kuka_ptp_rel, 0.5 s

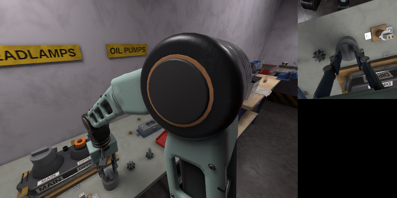R joints -11 8 21 120 -4 52 13, 359 190 82, 0 0 -100, -36 93 0, 36. Torso joints 225. Base. Camera 8 110 593, 86 -25 -44, -28 -96 0

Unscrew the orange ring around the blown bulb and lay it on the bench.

PTP_REL {A1 0.03, A2 -5.38, A3 -0.63, A4 -7.34, A5 2.57, A6 12.23, A7 9.85}
GRIP(65.1)
